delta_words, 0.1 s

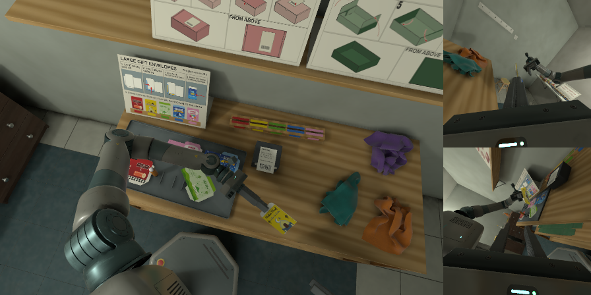R 309 901 -139, -77 11 62, 29 94 19, 40. L 165 913 113, 78 5 -63, -44 -67 -60, 0. Base. Camera 1131, 1 93 36, 100 -1 0

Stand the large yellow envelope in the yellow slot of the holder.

R right 0 tipaway 0 L left 2 up 14 away 57 tipaway 22 cw 3 tipright 8 B500500500
